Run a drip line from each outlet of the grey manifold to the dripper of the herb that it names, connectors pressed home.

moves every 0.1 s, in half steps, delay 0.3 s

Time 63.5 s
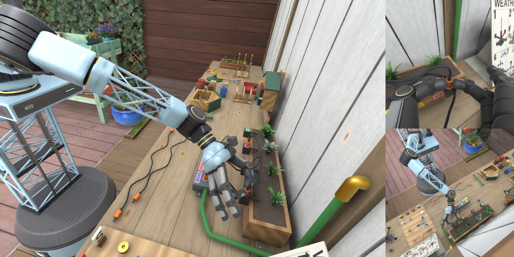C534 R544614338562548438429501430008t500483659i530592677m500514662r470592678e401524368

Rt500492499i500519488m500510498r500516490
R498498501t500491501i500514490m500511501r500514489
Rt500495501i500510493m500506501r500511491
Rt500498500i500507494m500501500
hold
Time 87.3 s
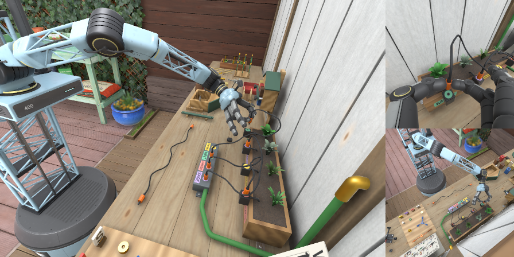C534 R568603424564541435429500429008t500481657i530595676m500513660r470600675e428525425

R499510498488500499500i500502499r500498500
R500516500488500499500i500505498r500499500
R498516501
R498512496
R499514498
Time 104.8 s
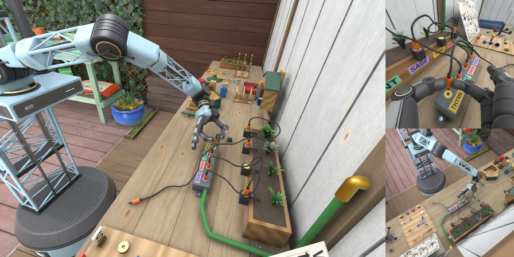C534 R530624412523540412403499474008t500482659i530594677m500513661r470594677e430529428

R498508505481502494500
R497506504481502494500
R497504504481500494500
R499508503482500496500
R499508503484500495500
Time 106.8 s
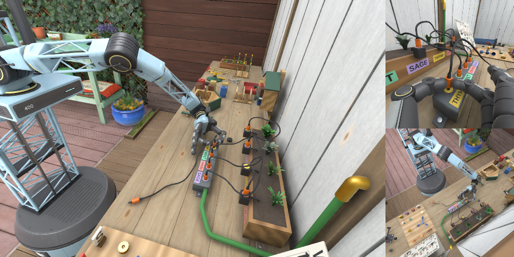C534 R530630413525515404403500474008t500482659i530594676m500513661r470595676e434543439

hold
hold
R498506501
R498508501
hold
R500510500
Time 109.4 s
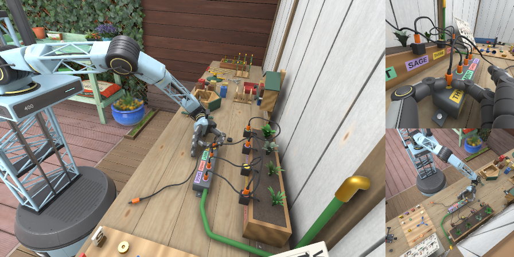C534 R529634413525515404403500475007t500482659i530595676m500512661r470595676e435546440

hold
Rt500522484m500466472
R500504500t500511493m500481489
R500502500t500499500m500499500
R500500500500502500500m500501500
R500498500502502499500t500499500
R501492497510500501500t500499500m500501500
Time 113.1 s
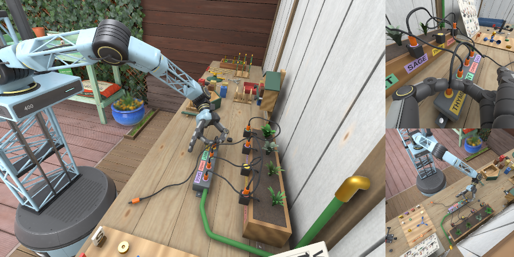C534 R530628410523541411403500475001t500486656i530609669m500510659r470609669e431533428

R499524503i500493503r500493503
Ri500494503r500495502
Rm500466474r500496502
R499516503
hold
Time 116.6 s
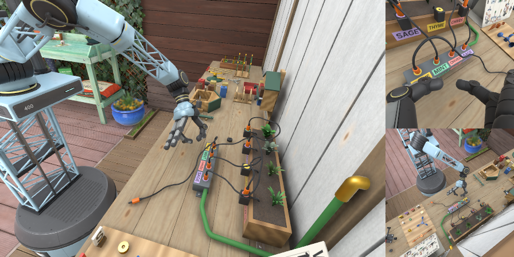C534 R506623405531574440424482438025t500475658i530625657m500523660r470623659e408499398

R433510422521466539500
R435512422518466538500
R437514421518464538500
R438514422516464539500
R438514420515464540500
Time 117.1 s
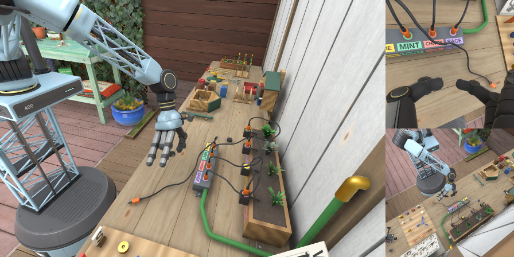C534 R485626385516593466459475412025t500475658i530625657m500523660r470623659e385493372

R439516417513462541500
R441518416512460543500
R444518417510458544500
R449518423509458543500
R456518435506458540500
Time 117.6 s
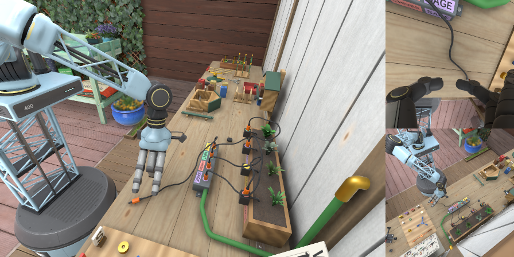C534 R470629367494598479494479402025t500475658i530625657m500523660r470623659e377501359

R472520456502466533500
R489522479502476524500
R497514495500488513500
hold
R499500498
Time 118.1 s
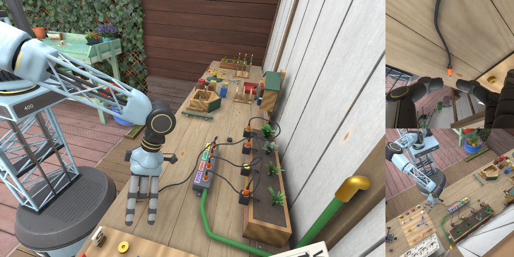C534 R457634348466592480536493407025t500475658i530625657m500523660r470623659e380514353

hold
hold
hold
R502512504498492501500
R502528504498486501500
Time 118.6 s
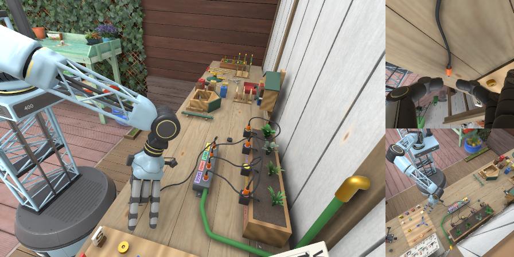C534 R457635348463591479539495408025t500475658i530625657m500523660r470623659e382516354

R502540504498486501500
R501542502498492501500
R501534502
R500522500500498500500
hold
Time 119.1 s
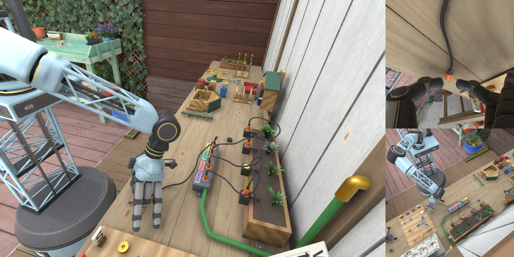C534 R457640348464590476546494411025t500475658i530625657m500523660r470623659e383518354

R499506498
R499506498
hold
Rt500500501m500498500r500502498
Rt500504501m500495500
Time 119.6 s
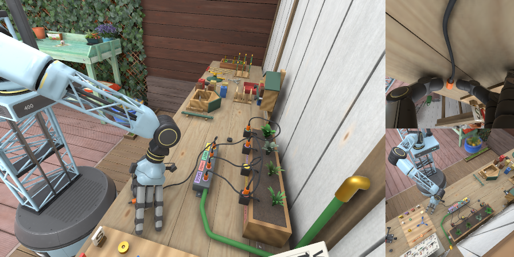C534 R457645349465590475548494412025t500475657i530625657m500523660r470623659e385520354

Rm500495500
Rm500495500
Rt500503501m500495500
Rt500503501m500495500
Rm500495500
Rt500503500m500499500
Rt500503498i500499500m500493496r500502498
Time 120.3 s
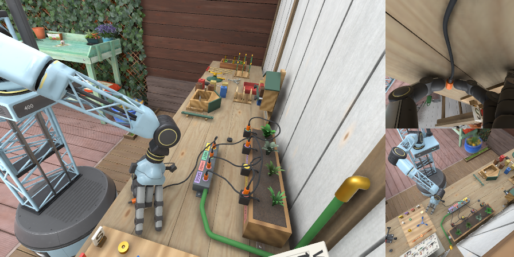C534 R457645349465590475548494412015t500479657i530625657m500517660r470622660e385520354

Rt500511493i500496503m500480487r500499501
Rt500518488i500493506m500469477r500496504
Rt500521487i500492506m500468476r500493506
Rt500522487m500467476r500491507
Rt500522486i500492506m500467475r500492506
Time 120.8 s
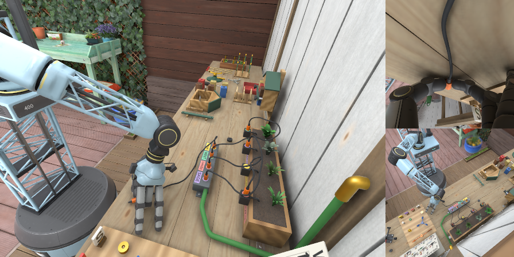C534 R457645349465590475548494412009t500481657i530623658m500513659r470620661e384520354

Ri500492506r500494504
hold
R500502500i500492506r500497502
R508484502501504497500r500495503e491496496
R521462509502510487500
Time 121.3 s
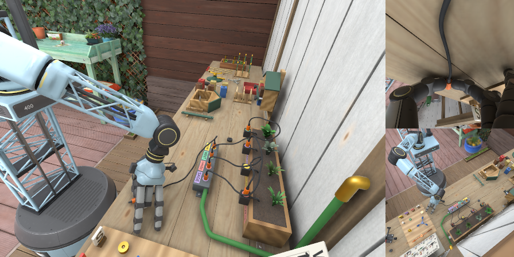C534 R458645348465590474548493412008t500481657i530619661m500513660r470609669e384520354

R550438521501520472500t500522485i500492505
R581428531500528459500t500519487i500492505m500470478r500496502
R596428539500532450500t500516490i500492505m500474483r500494503
R596430539500534445500i500492505m500475483
R596430539499532444500t500518488i500492505m500472480r500496502
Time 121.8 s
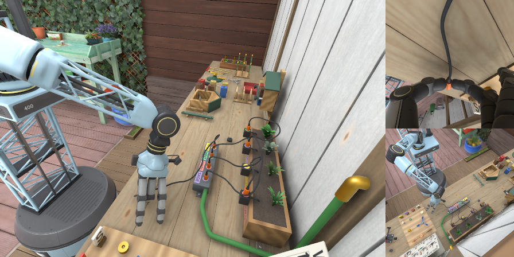C534 R468634352479595477534485407008t500481658i530609668m500513660r470604672e381514354

R598432543496532443500t500520487i500491504m500469477r500497501
R600436546497530445500t500522485i500493503m500467474
R598440547496530446500i500495502r500498501
R602448542496528446500r500497501
R607456538495528448500
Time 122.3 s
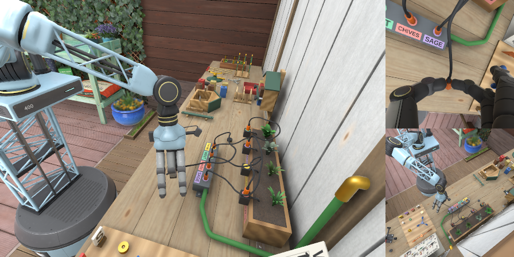C534 R494617363518595476496476403008t500481658i530596675m500513660r470597676e378501360

R609466525493528449500e546494548
R611472513493528449500
R610480502491528450500
R611482495491528450500
R609486491489530449500e571562534
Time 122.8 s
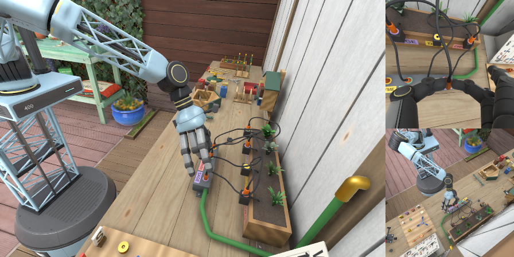C534 R522606370549578462462480410008t500481658i530594676m500513660r470594677e388497372

R607492488487532446500
R591500487487530450500
R561508494489522463500
R528510496492514477500
R507508496
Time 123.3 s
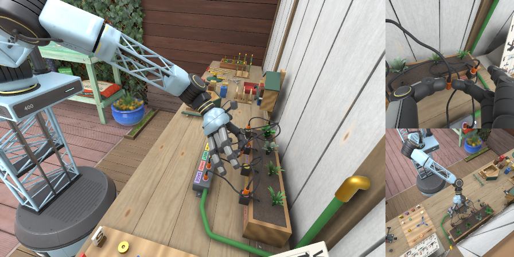C534 R549603367564550441434495425008t500481658i530594676m500513660r470594677e406513382

R502504499497502495500t500521486m500468476
Rt500518488i500497502m500472480r500497501
Rt500515491i500492503m500476485r500493503
Rt500512493m500481489
Rt500510494i500498501m500483490r500498501
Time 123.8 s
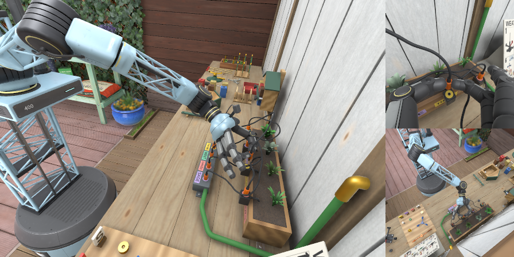C534 R553604367565541436429500429008t500481658i530594677m500513660r470593677e411518385

R496506497497500499500i500503499r500503499
R493512495495500498500i500505498r500505498
R494514497495500498500
R497510499
R498510501i500502499r500502499
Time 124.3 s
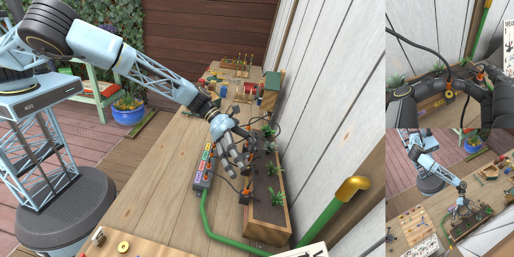C534 R553605366565540435429499429008t500481658i530590678m500513660r470590678e411519385

R500514500
R500516500
R500514500
R500512500t500512494i500501500m500481489
R500510500
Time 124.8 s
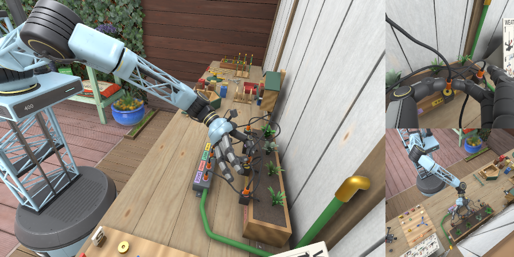C534 R552608366565538434429498429008t500481658i530593677m500513660r470594677e412521385

R500508500
R498504501t500513492m500479487
R498502501t500516491m500475484r500501499
Rt500518489m500472481
R500504500t500521487m500469478
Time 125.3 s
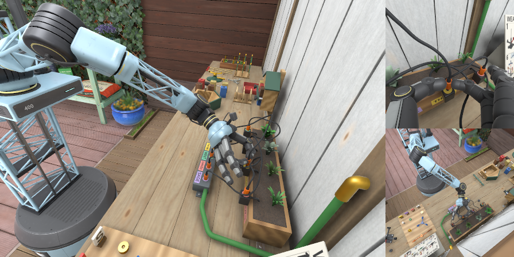C534 R552611366565538434430499429008t500481658i530594677m500512660r470594677e412522385

Rt500523485m500466474
Rt500525483m500465471
R498502501m500464471
hold
hold
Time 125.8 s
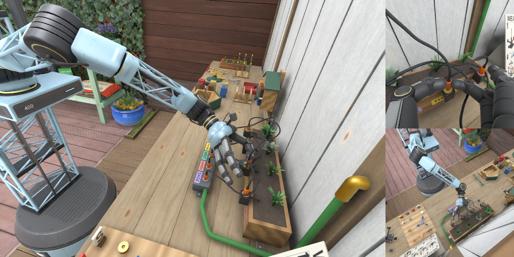C534 R552611366565538434429499429008t500481659i530594677m500512661r470594676e413523385

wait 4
R498502501
R496504502
hold
R498506501
R498508501
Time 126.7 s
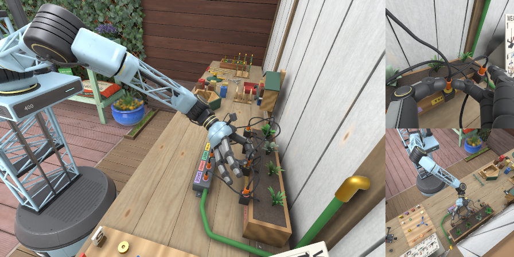C534 R552611366565538434429499429007t500482659i530594677m500512661r470594676e413523385

R498510501
R498510501
hold
R498512501
R498512501
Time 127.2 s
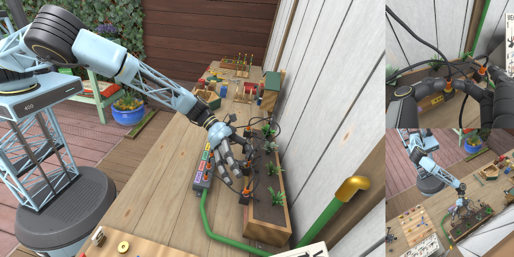C534 R552612366565538434429499429007t500481659i530594677m500512661r470594676e413523385

R498514501
R498516501
R498518501
R498518501
R498520501
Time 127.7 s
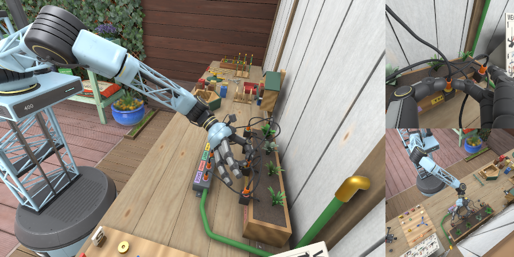C534 R552612366565537434429499429007t500481659i530594677m500512661r470594676e413524385

R498518501
hold
hold
R497508499
R497504499
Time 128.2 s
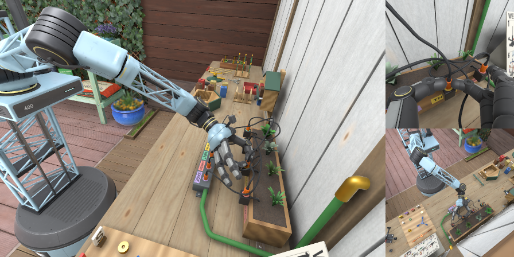C534 R552613366565537434430499429007t500482659i530594677m500512661r470594676e413524385

R498500501
R498498501
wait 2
Rt500522487i500503498m500467476r500503499
Rt500506504i500515492m500488499r500515493
Rt500483514i500522487m500518512r500519490
Rt500472515i500526482m500531514r500521487
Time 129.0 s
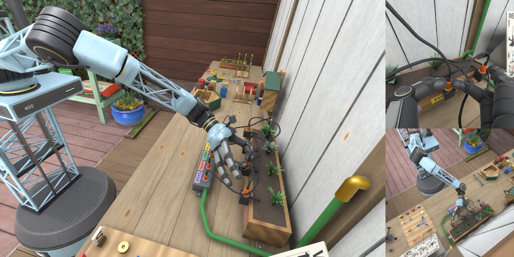C534 R552613366565538434430498429007t500482659i530594677m500512661r470594676e413524385

Rt500468512i500517488m500538513r500519486
Rt500480505i500510492m500526507r500519484
Rt500492502m500515503r500515486
Rt500500499
Rt500501499m500503500r500499501
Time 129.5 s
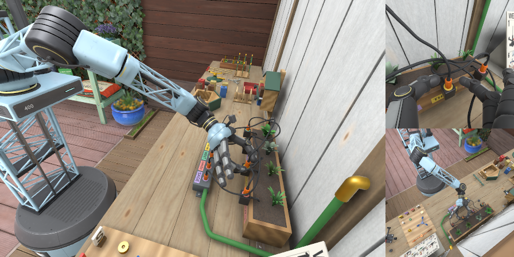C534 R552613366565538434430498429063t500457675i530623659m500543677r470619662e413524385

Rm500501500r500497503
Rm500499500r500497503
Rm500498499r500498502
Rm500497499r500499501
Rm500497499
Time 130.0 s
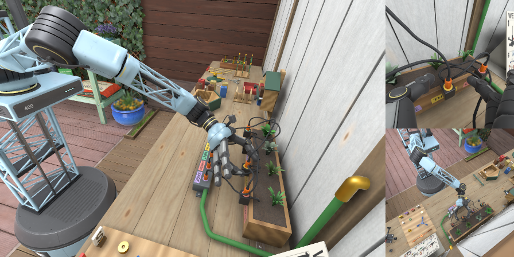C534 R552613366565538434429499429076t500452676i530624657m500551679r470627655e413524385

Rm500498500
Rm500498500
hold
hold
R489494508501500502500
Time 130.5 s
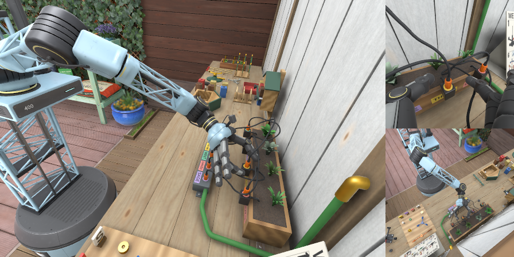C534 R552613366565538434429499429072t500452676i530624657m500547678r470625657e413524385

R472484524504500503500
R450464529506498503500e464446481
R428450518513496507500
R413442506519494510500
R406440512520492512500
R408444527518490513500
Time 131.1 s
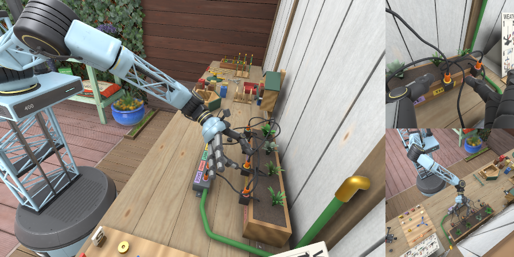C534 R545609371565541436430499428071t500452676i530624657m500546678r470625657e410518383

R411452541514492513500
R412456552511492512500e431422499
R415460557508492511500
R415460557508492511500
R416462559506492511500
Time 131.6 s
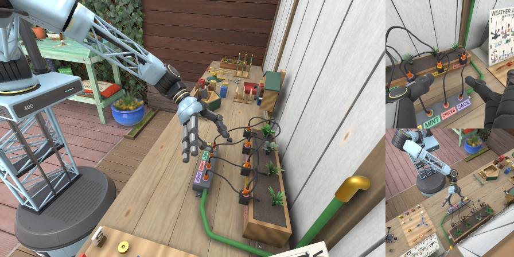C534 R519594379565557449436504423072t500452676i530625657m500547678r470625657e386490377

R417462561503492510500
R418464558499494510500e443436533
R433472548498496508500
R455492531498496505500
R478504514
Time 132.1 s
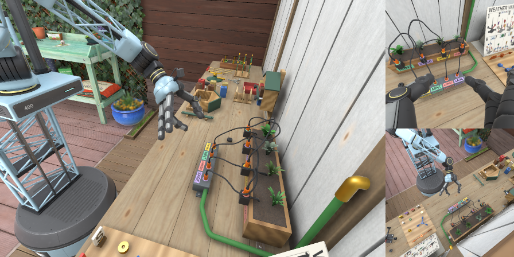C534 R500585392564563455441502420072t500452676i530625657m500547678r470625657e373475381

hold
hold
R501500502
hold
hold
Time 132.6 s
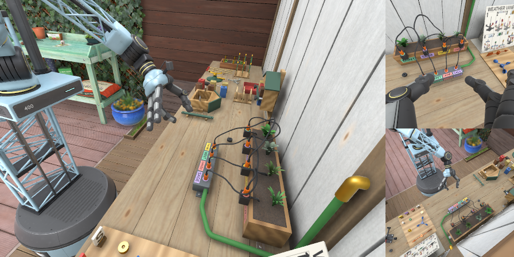C534 R491583398563564455442500418072t500452676i530625657m500547678r470625657e367468385

hold
hold
hold
hold
hold
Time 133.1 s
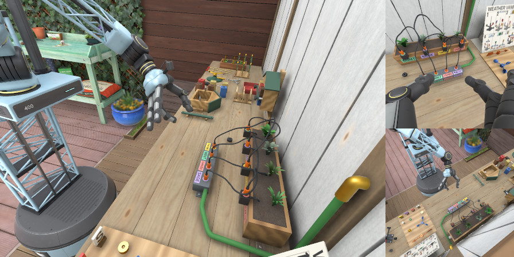C534 R492583398563564456442500418072t500452676i530625657m500547678r470625657e367468385

hold
hold
hold
hold
hold
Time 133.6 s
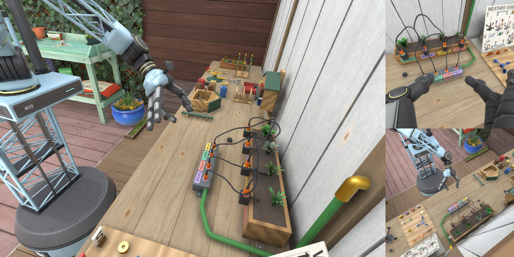C534 R492583398563564456442500418072t500452676i530625657m500547678r470625657e367468385

done
